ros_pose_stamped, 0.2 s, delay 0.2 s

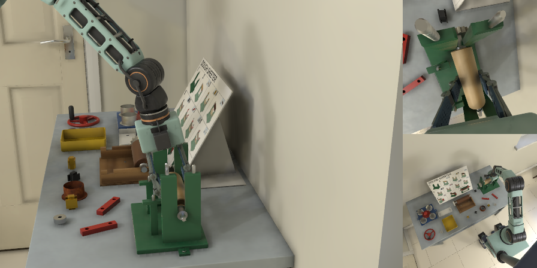R 614 -181 86, 21 0 -98, 98 1 21, 48. Base. Camera 477 -1395 658, 15 93 -33, 99 -16 -1
pose: {position: {x: 0.6139, y: -0.1814, z: 0.0863}, orientation: {x: 0.700, y: 0.707, z: 0.074, w: 0.074}}
gripper: {position: 0.0484}
base: {forward: 0.0000, left: 0.0000, turn_left: 0.000}

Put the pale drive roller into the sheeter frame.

pose: {position: {x: 0.6140, y: -0.1815, z: 0.0862}, orientation: {x: 0.700, y: 0.706, z: 0.074, w: 0.074}}
gripper: {position: 0.0636}
